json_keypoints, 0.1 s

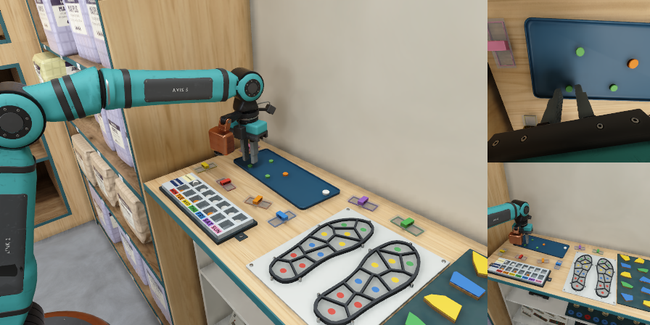R 791 -14 36, 0 0 -100, 31 -95 0, 23. Camera 327 -867 523, 41 79 -46, 87 -49 -7
{"arm": {"points": [790.4, -13.2, 155.7, 784.2, 7.0, 35.6, 797.5, -34.1, 35.7]}}

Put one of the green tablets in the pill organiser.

{"arm": {"points": [789.0, -14.5, 149.4, 782.7, 5.8, 29.3, 796.0, -35.3, 29.5]}}
